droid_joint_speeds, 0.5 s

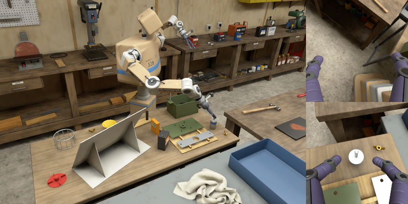R joints 68 32 -50 57 -63 -15 149, 621 -256 122, 52 37 -77, 59 -81 0, 59, tips 0 -38 146, 0 38 147. L joints 74 116 -32 140 -67 24 -131, 294 428 339, 65 -19 -73, -2 -97 24, 126, tips 0 75 146, 0 -74 147. Torso joints 576. Base. Camera 747 -1579 924, -33 80 -49, 92 39 1

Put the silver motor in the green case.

[-0.08, -0.17, -0.09, -0.37, 0.26, 0.10, -0.26, 0.52, 0.000, 0.000, 0.000, 0.000, 0.000, 0.000, 0.00, 0.00, 0.00, 0.00, 0.00, 0.00, 0.00, 0.00, 0.000, 0.000, 0.000, 0.000, 0.000, 0.000, 0.000, 0.000, 0.000, 0.000]
